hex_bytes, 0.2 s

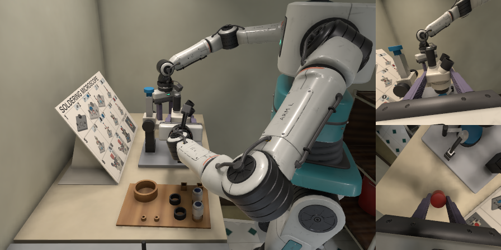R -85 500 1037, 0 100 1, -81 0 -59, 47. L -14 372 823, -2 14 99, 100 2 2, 70. Base. Camera 535, 1 43 90, 100 -3 0

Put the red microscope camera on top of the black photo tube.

800800800800800800B6F8008077FF800800800888800800800
